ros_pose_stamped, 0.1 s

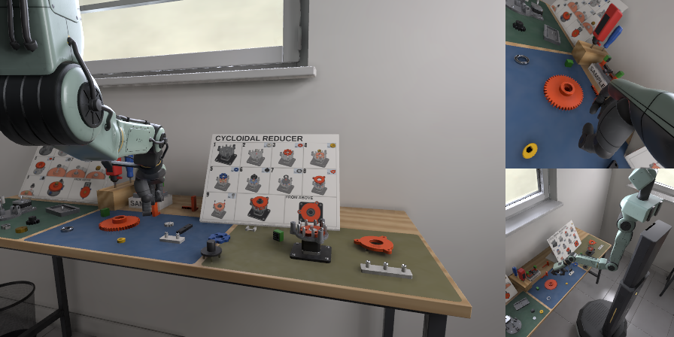R 466 247 823, 0 -1 -100, 72 69 -1, 12, tips 22 34 129, 23 78 130, 8 52 90, -14 49 79. Base. Camera -147 -390 1096, 89 42 -17, 43 -90 -1
pose: {position: {x: 0.4658, y: 0.2471, z: 0.8232}, orientation: {x: 0.393, y: 0.920, z: -0.006, w: 0.003}}
gripper: {position: 0.0121}
thumb: {thumb_x: 0.0224, thumb_y: 0.0341, thumb_z: 0.1288}
index: {index_x: 0.0234, index_y: 0.0784, index_z: 0.1304}
middle: {middle_x: 0.0083, middle_y: 0.0523, middle_z: 0.0895}
ring: {ring_x: -0.0136, ring_y: 0.0486, ring_z: 0.0795}
base: {forward: 0.0000, left: 0.0000, turn_left: 0.000}

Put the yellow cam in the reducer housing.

pose: {position: {x: 0.4661, y: 0.2483, z: 0.8091}, orientation: {x: 0.385, y: 0.923, z: 0.000, w: 0.000}}
gripper: {position: 0.0125}
thumb: {thumb_x: 0.0227, thumb_y: 0.0343, thumb_z: 0.1287}
index: {index_x: 0.0235, index_y: 0.0789, index_z: 0.1306}
ring: {ring_x: -0.0136, ring_y: 0.0481, ring_z: 0.0793}
base: {forward: 0.0001, left: 0.0000, turn_left: 0.000}
